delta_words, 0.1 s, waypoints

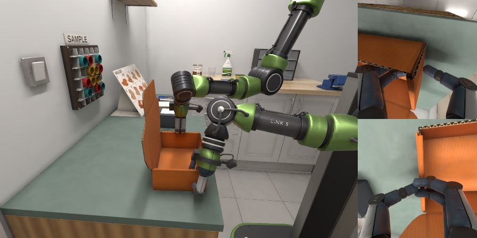R 15 347 705, -1 100 9, 0 9 -100, 0, tips 0 -7 128, 12 1 126, -12 1 127. L 57 394 456, -25 93 26, -7 25 -97, 22, tips 0 19 127, 12 -21 129, -12 -20 131. Base. Camera 1240, 1 38 93, 100 -3 0

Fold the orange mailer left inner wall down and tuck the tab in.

R right 1 down 7 tipaway 0 open 1t500501500i500502503m500504504 L down 4 tipnear 2 close 1t500501500i500501500m500501500 B500500499
